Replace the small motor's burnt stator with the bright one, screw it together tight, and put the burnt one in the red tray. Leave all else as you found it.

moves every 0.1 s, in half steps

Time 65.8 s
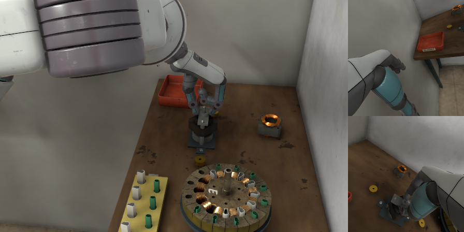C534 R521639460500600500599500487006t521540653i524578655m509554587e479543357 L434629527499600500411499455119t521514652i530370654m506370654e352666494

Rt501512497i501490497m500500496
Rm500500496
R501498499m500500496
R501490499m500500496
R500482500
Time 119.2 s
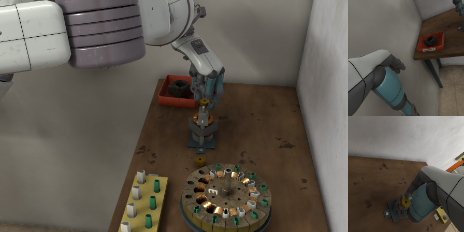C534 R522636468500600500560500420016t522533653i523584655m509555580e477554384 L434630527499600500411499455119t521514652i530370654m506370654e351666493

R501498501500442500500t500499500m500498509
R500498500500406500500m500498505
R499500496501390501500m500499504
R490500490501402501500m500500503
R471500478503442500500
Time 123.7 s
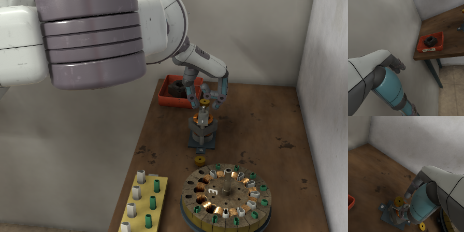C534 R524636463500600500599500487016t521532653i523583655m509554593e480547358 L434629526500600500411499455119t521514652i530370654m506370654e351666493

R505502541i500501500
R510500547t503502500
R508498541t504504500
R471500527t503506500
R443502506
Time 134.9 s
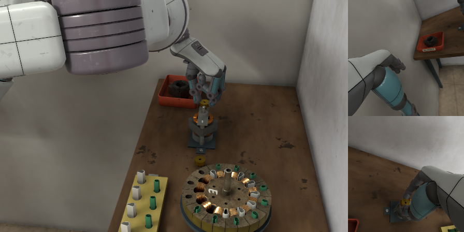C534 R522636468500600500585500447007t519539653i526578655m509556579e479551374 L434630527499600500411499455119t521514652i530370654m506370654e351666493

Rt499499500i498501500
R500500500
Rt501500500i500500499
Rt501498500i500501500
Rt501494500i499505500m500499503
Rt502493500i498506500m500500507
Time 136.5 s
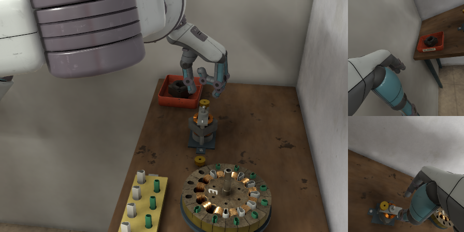C534 R521622454501600500594499466024t521528653i523588655m509555592e479542356 L434630527500600499411499455119t521514652i530370654m506370654e351666493

R488512398500464503500
R489530411500464503500
R491554429501462501500
R494572446500462500500e486528422
R495584465499466501500
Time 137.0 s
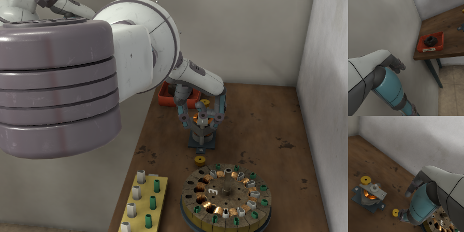C534 R518634434501600499600499498024t521528653i523588655m509555593e476546327 L434629527500600499411499455119t521514652i530370654m506370654e351666493

R497582480501472501500
R497568492501480501500
R500546497501488501500
R501522501500494500500
hold
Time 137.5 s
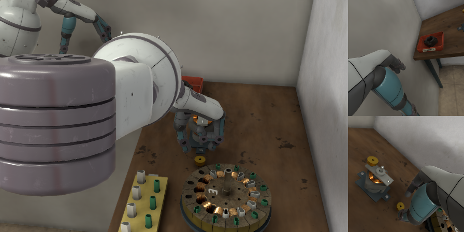C534 R518646433500600499599500512024t521528653i523588655m509555593e475552322 L434629527499600500411499455119t521514652i530370654m506370654e351666493

hold
R500498500
Rt500502500i500498500
R501510499t500503499i500497499
R504522499t500501500i500499500
R504530499t500501500
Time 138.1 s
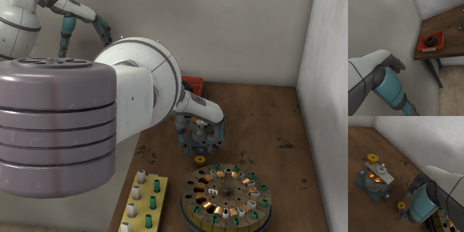C534 R518649433500600499599500512021t522530653i523586655m509555593e475553322 L434630527499600500411499455119t521514652i530370654m506370654e351666493

R503532500
R501532499i500499500e503510508
R500528500i500499500
R500516500
hold
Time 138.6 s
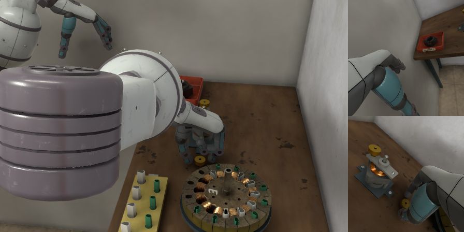C534 R519655433500600499599500512020t522530653i523586655m509555593e476556324 L434630527499600500411499455119t521514652i530370654m506370654e351666493

hold
Ri500498500
Rt500504500i500495500
Rt500505500i501495500
Ri501494500
Rt500504500i501495500
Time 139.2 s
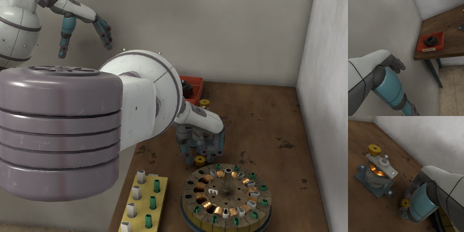C534 R519656433500600500599500512015t522533653i523582655m509555593e476556324 L434629527499600500411499455119t521514652i530370654m506370654e351666493

Rt499504500i500495500
Ri500495500
Rt500503499i500496499m500500499
Rt501508498i501492497m500500496
Rt502513496i502487495
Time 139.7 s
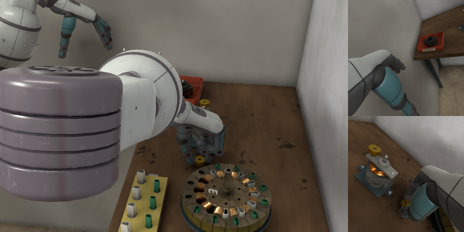C534 R519655433500600500599500512010t521536653i523577655m509555592e476556324 L434630527499600500411499455119t521514652i530370654m506370654e351666493

Rt502513496m500500496
Rt502514496i502487496m500500496
Ri502488497m500500496
Rm500500496
Rm500500496
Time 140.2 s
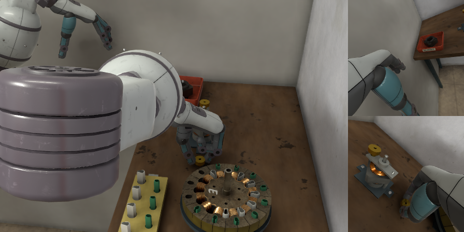C534 R519656433500600500599500512008t521537652i524576655m509555585e476556324 L434629527499600500411499455119t521514652i530370654m506370654e351666493

hold
R500490500t503513497i502487496m500500496
R500476500
R500452500500492500500m500500497
R500432500500480500500
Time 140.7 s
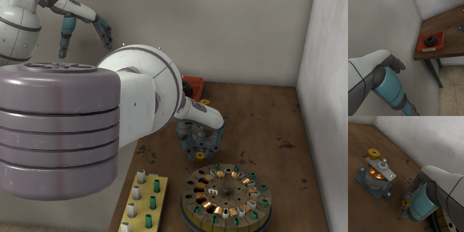C534 R518651433500600499599500514008t521537653i524576655m509555580e475554323 L434630527499600500411499455119t521514652i530370654m506370654e351666493

R501412501500470500500
R501404504501464501500e481450459
R502408518501462501500
R505420535501462501500
R506438557501462501500
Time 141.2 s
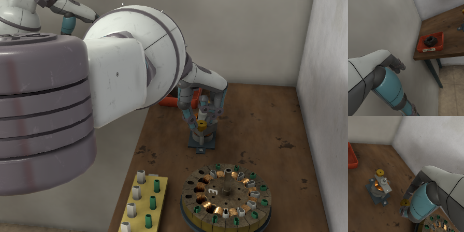C534 R519629436500600500590500543008t521537653i524576655m509555579e472544315 L434629527500600500411499455119t521514652i530370654m506370654e351666493

R511456572500462500500
R509486573500462500500
R508516564501464501500e515506545
R505538538501472501500e510514527
R503544514503482500500e506518511
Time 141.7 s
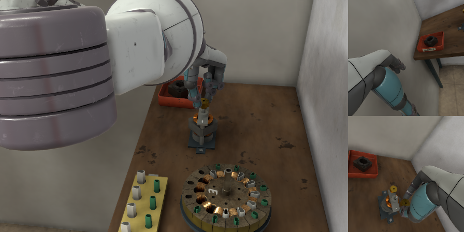C534 R521626452500600499572501569008t521537653i524576655m509555579e475542326 L434630527499600500411499455119t521514652i530370654m506370654e351666494

R500542500
R500532497501498499500
R499520499
hold
hold
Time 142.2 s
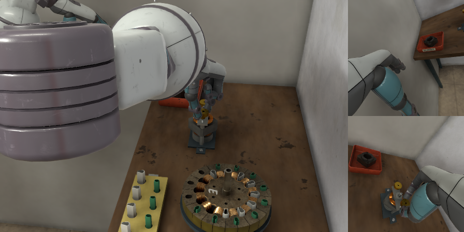C534 R521633452500600500570500572008t521537653i524576655m509555579e476546326 L434629527499600500411499455119t521514652i530370654m506370654e351666494

hold
R499504499
R497508497
R499510499
R500510500
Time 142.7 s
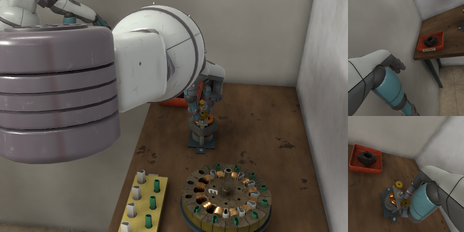C534 R520635452500600500570500571008t521537653i524576655m509555579e476547326 L434630527499600500411499455119t521514652i530370654m506370654e351666494

R500508500t504513497m500501499
R500508500500504500500
R499504499499532501500e504518510
R499504499499564501500
R499504499500586500500
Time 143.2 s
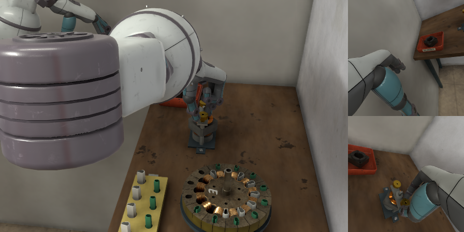C534 R521636452499600500580500561008t523538653i524577655m509556578e477549328 L434629527499600500411499455119t521514652i530370654m506370654e351666493

R497502500499594499500e513500566
R497504500497598497500
R497502500497598497500
R496502501496598499500e511506603
R496502501497598500500
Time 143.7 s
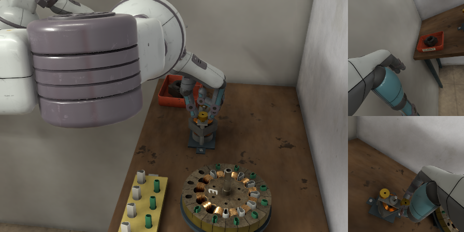C534 R521636452500600502596501474008t523538653i524577655m509556578e480551348 L434630527499600500411499455119t521514652i530370654m506370654e351666493

R496502501497598500500
R496502501497598500500e500518598
R496500501496570501500e497502575
R496496501496534501500
R496494501497508500500t501511497
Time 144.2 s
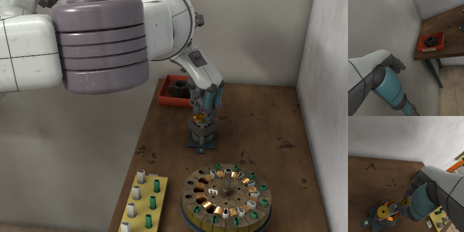C534 R520636452500600501561501421008t523538653i524577655m509556578e480553366 L434630527499600500411499455119t521514652i530370654m506370654e351666493

R497494500
R497492500
hold
hold
hold
R499498499
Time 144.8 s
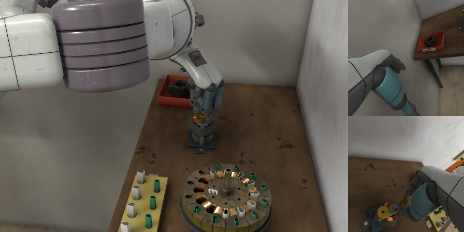C534 R520636451500600500560500420008t523538653i524577655m509556578e480553366 L434630527499600500411499455119t521514652i530370654m506370654e351666493

hold
hold
hold
R500500500
hold
hold
R499498499
R500500500
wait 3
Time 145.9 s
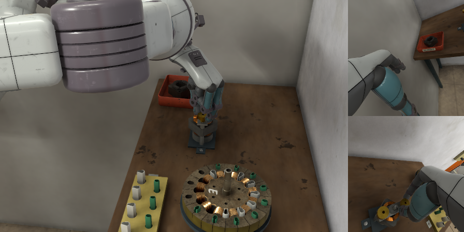C534 R520636451500600500560500420009t523538653i524577655m509556578e480553366 L434630527499600500411499455119t521514652i530370654m506370654e351666493

Rt500511497
Rt500505499i501494499
Rt501500500i500501500
Rt500499500
hold
Rt500499500i500501500
Rt500499500
Rt500496500i499504500
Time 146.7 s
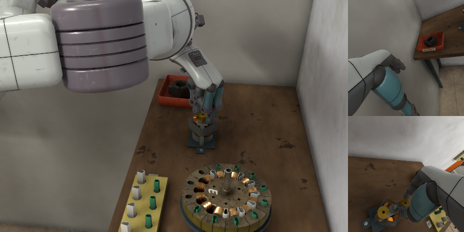C534 R520636451500600500560500420012t523535653i524580655m509556578e480553366 L434630527499600500411499455119t521514652i530370654m506370654e351666493

hold
Rt500498500m500499504
Ri500502500m500499507
R500498500500472500500t499500500i500501500m500500507
R497496500500430500500m499500508
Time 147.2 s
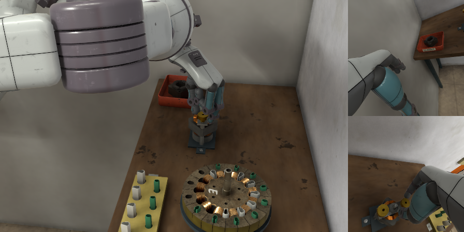C534 R520636452500600500565500424017t522532653i523584655m509555584e480552365 L434630527499600500411499455119t521514652i530370654m506370654e351666493

R497496500500398500500m500500503
R497498497501388501500m500500503
R484500487501414501500m500500503
R466498478503458500500
R487500476503488500500m500500503
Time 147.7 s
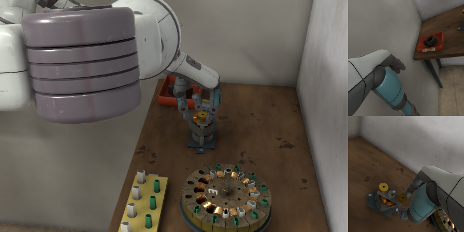C534 R516636448500600499599500487019t522532653i523587656m509555591e479548344 L434629526499600500411499455119t521514652i530370654m506370654e351666493

R539500483m500500502e497498477
R554500502i500497499e500498503
R522500527e503498528
R500502542i499500500
R513500547i500501500
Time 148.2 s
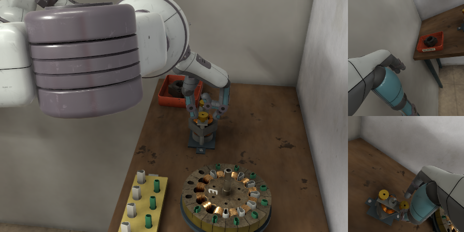C534 R523636453500600500599500487020t520528653i523584655m509555592e479548346 L434629527499600500411499455119t521514652i530370654m506370654e351666493

R499498538t503504500
R455502523t502506500
R445500499t501503500
R480498472t499500500
R500498458t500499500
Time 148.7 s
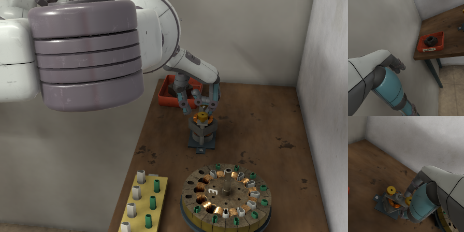C534 R518635454500600500599500487018t522533653i523588655m509555592e479548348 L434630527500600499411499455119t521514652i530370654m506370654e351666493

R485502452i499497500
R500502460t500499500i499494499
R544500475i500491499
R552500501e500496506
R520502528i500499500
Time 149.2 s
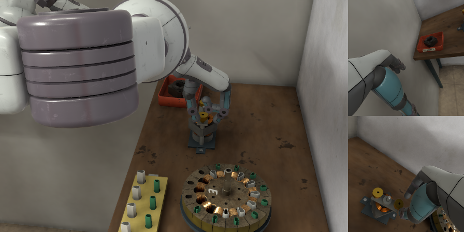C534 R523636448500600500599500487017t520531653i523582655m509555592e479548342 L434629527500600500411499455119t521514652i530370654m506370654e351666493

R502502544i500501500
R513500547t503502500
R499498535t503504499
R455500523t502505499
R445502499
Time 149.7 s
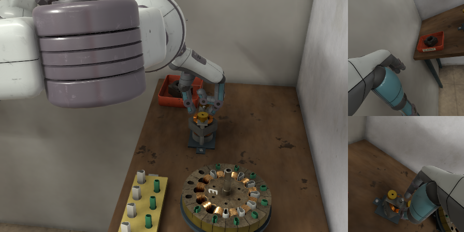C534 R518636457500600500599500487016t522533653i523583655m509555592e480548350 L435630527499600500411499455119t521514652i530370654m506370654e351666493

R480498472t499500500
R500498455t499499500
R487502451
R500502460i499494499
R544500475i500492499
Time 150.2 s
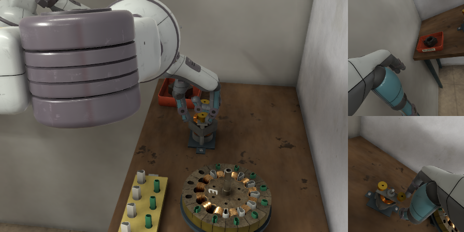C534 R518636447500600500599500487017t521532653i523585655m509555592e479548342 L434629526499600500411499455119t521514652i530370654m506370654e351666493

R552500501
R520502528i500499500e503496528
R502502544i500501500
R515498545t503502500
R499498535t503504500
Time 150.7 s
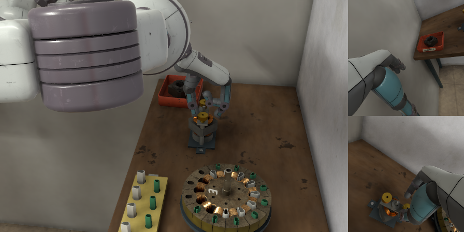C534 R524636455500600500599500487020t521529653i523583655m509555592e479548348 L434629527500600500411499455119t521514652i530370654m506370654e351666494

R455500523t503505500
R445502499t501503500
R478498473t500501500
R498500456t499499500
R487502451t499499500
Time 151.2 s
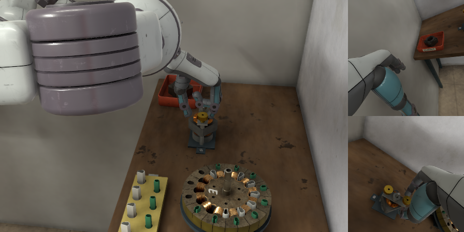C534 R517636452500600500599500487019t522533653i523590655m509555592e479548346 L434630527499600499411499455119t521514652i530370654m506370654e351666494

R501502459i499494499
R544500475i500491499
R552500501
R520502528i500499500e503498528
R502502544i500501500e503494542
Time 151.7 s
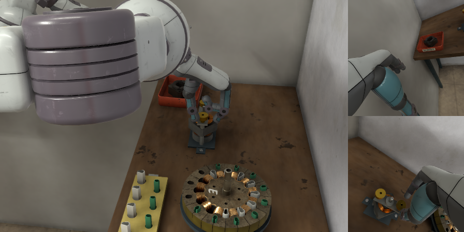C534 R522636450499600500599501487018t519530653i523582655m509555592e479549343 L434630527499600500411499455119t521514652i530370654m506370654e351666493

R513498547t503502500
R499498535t503504500
R454502522t502505499
R445502499
R481498473t500501500
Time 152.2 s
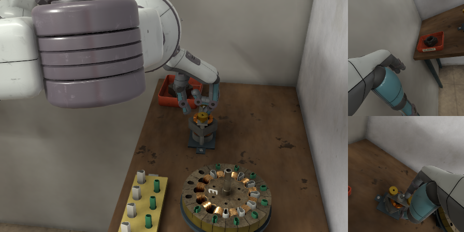C534 R517636456500600500599500487016t522533653i523584655m509555592e480548350 L434630527499600499411499455119t521514652i530370654m506370654e351666493

R501500456t500499500
R487502451t499499500
R498500459
R542500474i500492499
R552500501
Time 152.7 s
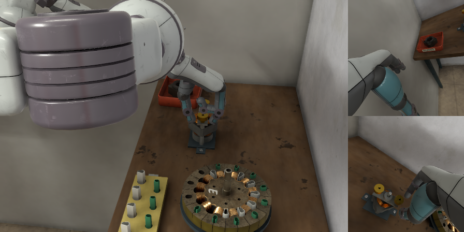C534 R522636447500600500599500487016t521532653i523583655m509555592e479548341 L434629526500600500411500455119t521514652i530370654m506370654e351666493

R520502528i500499500
R502502544i500501500
R515500545t503502500e503494545
R499498535e502492535
R455498523t503505500
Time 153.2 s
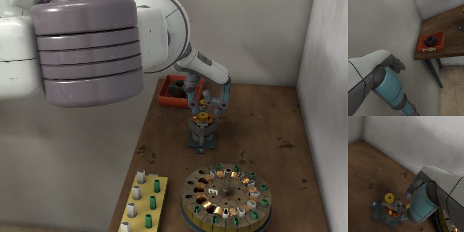C534 R522636456500600500599500487017t521532653i523584655m509555592e479548350 L434630527499600500411499455119t521514652i530370654m506370654e351666493

R446500501t501502500
R481500473
R500500455t499499500
R485502449
R498502459i499494499
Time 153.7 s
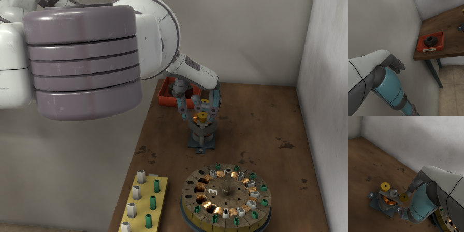C534 R516636449500600500599500487020t522532653i522589655m509555592e479548344 L435630527499600499411499455119t521514652i530370654m506370654e351666493

R544500475i500492499
R554500502
R522502529i500499500
R502502544i500501500
R515500545t503502500
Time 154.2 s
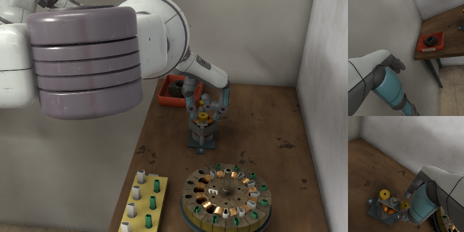C534 R523636453500600500599500487020t520528654i523583655m509555592e479549346 L434630527499600500411499455119t521514652i530370654m506370654e351666493

R499498535t503504500
R454500522t502505499e500490520
R445500499
R481498473t500501500
R514500466t499499500
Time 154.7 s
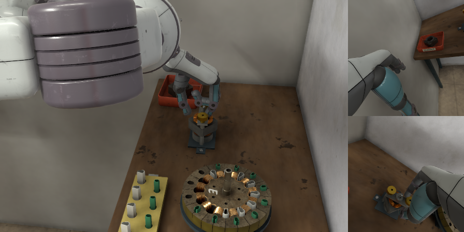C534 R517636455500600500599500487017t522533653i523586655m509555592e479548348 L434630527500600499411499455119t521514652i530370654m506370654e351666493

R520502474
R513500490i499496500
Ri500498500
Ri500499500
hold
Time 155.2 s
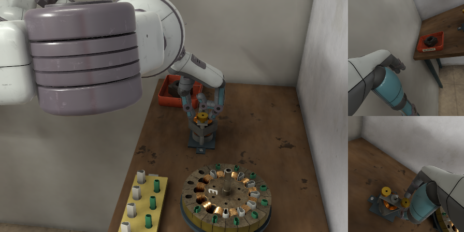C534 R520636452500600500599500487016t521532653i523583655m509555592e479548346 L434630527499600500411499455119t521514652i530370654m506370654e351666493

Ri500501500
R497500500
R490500502
R479500493
R470500476
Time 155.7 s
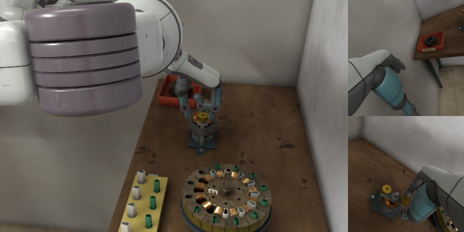C534 R517636451500600500599500487019t521532653i522589655m509555592e479548345 L434630527499600500411499455119t521514652i530370654m506370654e351666493

R497500469i500496499
R544500475i501492499
R554500499
R520502528i500499500
R500502545
